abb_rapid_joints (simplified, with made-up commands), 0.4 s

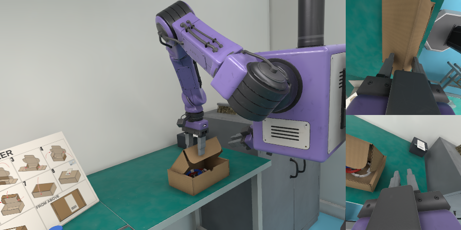R joints 89 49 38 139 -161 -112 129, 420 -188 124, 92 -5 -38, 16 -85 50, 22. L joints 130 -1 37 103 -35 -47 -16, 454 22 146, 7 0 -100, -100 5 -7, 50. Torso joints 764. Base. Camera -206 752 504, 71 -67 -21, -70 -71 -9
T_ROB_R: MoveAbsJ [88.7,49.0,38.5,139.3,-160.6,-112.5,128.6], v10, fine, tool0;
T_ROB_R: g_MoveTo 21.7;
T_ROB_L: MoveAbsJ [130.4,-1.3,37.1,102.6,-34.8,-46.7,-15.9], v10, fine, tool0;
T_ROB_L: g_MoveTo 49.9;
Set_torso [763.7];
Set_base [0.0,0.0,0.0];

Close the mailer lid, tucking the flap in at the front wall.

T_ROB_R: MoveAbsJ [100.3,42.3,27.0,134.9,-159.7,-107.5,126.5], v150, fine, tool0;
T_ROB_R: g_MoveTo 22.2;
T_ROB_L: MoveAbsJ [131.8,-2.3,37.1,110.0,-56.3,-38.5,1.7], v80, fine, tool0;
T_ROB_L: g_MoveTo 49.6;
